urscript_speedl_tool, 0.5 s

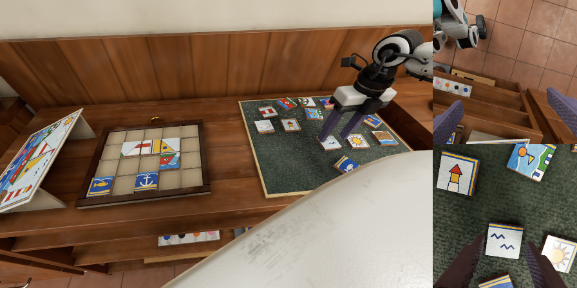R 361 419 385, 0 100 0, 99 0 16, 63. L -416 181 -74, 0 100 0, -87 0 -50, 128. Base. Head -30 50. Camera 465, 0 77 64, 100 0 0

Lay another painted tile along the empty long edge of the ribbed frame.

speedl(in_tool([0.000, -0.001, 0.013, 0.00, -0.01, -0.01]), a=5) # right
rq_move(130) # right
speedl(in_tool([0.000, 0.000, 0.000, 0.00, 0.00, 0.00]), a=5) # left
rq_move(0) # left
set_base([0.000, 0.000, 0.000])
set_head([0.00, 0.00])
